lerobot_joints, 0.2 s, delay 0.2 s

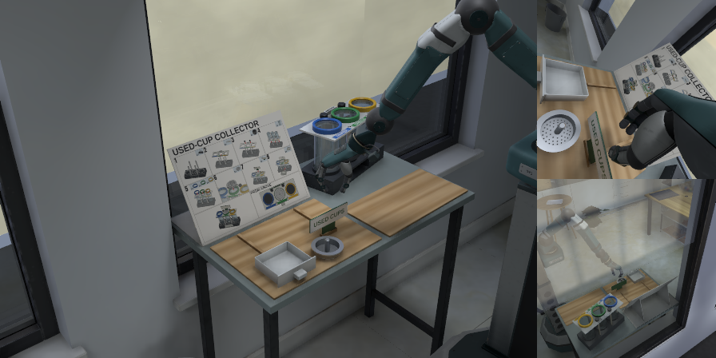R joints 55 41 110 -8 0, 402 -456 172, 0 0 -100, 58 -81 0, 30, tips 15 24 124, 21 70 125, 4 69 125. Torso joints 734. Base. Camera 1557 540 1077, -58 -64 -50, -73 68 -3
{"j1.pos": 54.6, "j2.pos": 40.6, "j3.pos": 110.0, "j4.pos": -7.6, "j5.pos": -0.5, "grip.pos": 31, "thumb_x.pos": 15.3, "thumb_y.pos": 24.3, "thumb_z.pos": 124.1, "index_x.pos": 20.7, "index_y.pos": 69.5, "index_z.pos": 125.0, "middle_x.pos": 4.4, "middle_y.pos": 69.5, "middle_z.pos": 125.1, "t1.pos": 733.8, "forward.pos": 0.0, "left.pos": 0.0, "turn_left.pos": 0.0}

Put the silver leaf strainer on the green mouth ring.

{"j1.pos": 47.1, "j2.pos": 50.0, "j3.pos": 105.3, "j4.pos": -12.6, "j5.pos": -0.1, "grip.pos": 31, "thumb_x.pos": 15.3, "thumb_y.pos": 24.4, "thumb_z.pos": 124.1, "index_x.pos": 20.7, "index_y.pos": 69.6, "index_z.pos": 125.0, "middle_x.pos": 4.4, "middle_y.pos": 68.9, "middle_z.pos": 124.9, "t1.pos": 733.8, "forward.pos": 0.0, "left.pos": 0.0, "turn_left.pos": 0.0}
